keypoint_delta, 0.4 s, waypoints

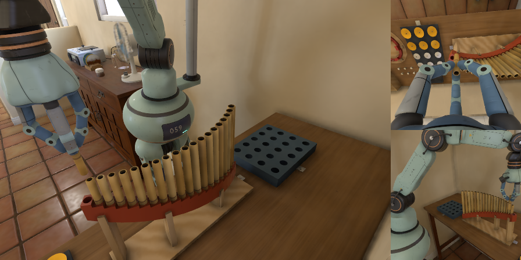R -227 202 305, 0 100 1, 99 -1 12, 7, tips 0 -11 146, 11 6 146, -10 6 145. Base. Camera 520, -3 52 85, 100 7 0

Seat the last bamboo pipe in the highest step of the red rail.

R503513472506500499492500497t500516491i478489485m520492488
